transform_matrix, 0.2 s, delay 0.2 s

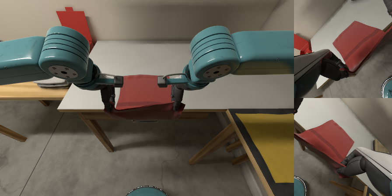R 408 -99 967, -28 0 -96, 96 0 -28, 0, tips 17 41 125, 22 52 126, 6 50 126. L 408 125 967, -28 0 -96, -96 0 28, 0, tips 13 -38 125, 22 -48 125, 3 -47 126. Base. Head 0 50. Camera 171 0 1294, 64 0 -77, 0 -100 0
right matrix: -0.006 0.961 -0.277 0.408 1.000 0.005 -0.003 -0.099 -0.002 -0.277 -0.961 0.967; gripper: 0.000; thumb: 0.017 0.041 0.125; index: 0.022 0.052 0.126; middle: 0.006 0.050 0.126
left matrix: 0.000 -0.961 -0.276 0.408 -1.000 -0.001 0.002 0.125 -0.002 0.276 -0.961 0.967; gripper: 0.000; thumb: 0.013 -0.038 0.125; index: 0.022 -0.048 0.125; middle: 0.003 -0.047 0.126
base: 0.000 0.000 0.000
head: 0.001 0.873

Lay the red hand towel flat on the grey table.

right matrix: 0.000 0.948 -0.319 0.442 1.000 0.000 0.001 -0.099 0.001 -0.319 -0.948 0.955; gripper: 0.001; thumb: 0.020 0.079 0.105; index: 0.018 0.025 0.112; middle: 0.005 0.038 0.119
left matrix: 0.000 -0.948 -0.320 0.442 -1.000 -0.001 0.003 0.126 -0.003 0.320 -0.948 0.955; thumb: 0.020 -0.075 0.106; index: 0.018 -0.025 0.112; middle: 0.006 -0.035 0.118
head: 0.001 0.871
